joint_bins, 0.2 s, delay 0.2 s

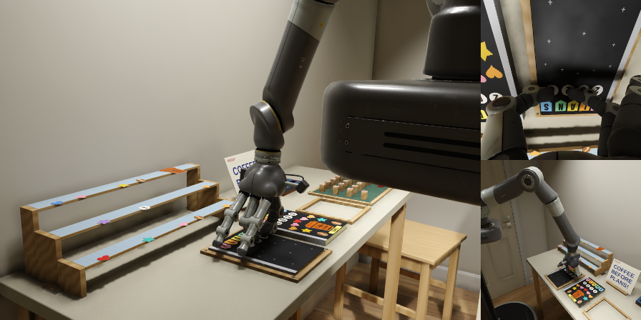R joints 37 63 12 94 -22 30 -126, 554 -235 18, 2 8 -100, -17 98 8, 22, tips 0 -23 156, 30 123 159, 0 22 161, -30 124 157. Torso joints 909. Base. Camera -62 492 399, 67 -71 -21, -73 -69 2

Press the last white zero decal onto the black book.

128 125 129 129 128 131 128 58 128 122 129 128 128 128 128 132 127 128 129 128 128 128 128 128
